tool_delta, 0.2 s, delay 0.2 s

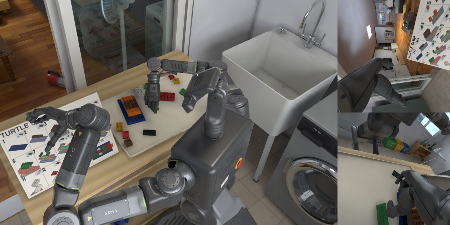R -20 1139 1141, 0 100 0, -3 0 -100, 35, tips 15 12 110, 15 81 111, 7 44 74, -10 40 66, -22 39 60. L -372 789 656, -71 63 -33, 52 15 -84, 96, tips 15 12 123, 21 -106 124, 4 -106 125, -13 -107 122, -28 -104 102. Base. Camera 1201, 3 72 70, 100 -4 0

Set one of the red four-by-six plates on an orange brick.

R526387511500500502499t499500500i500500500m500500500r500499500l500500500 L500500500500500500500 B500500500
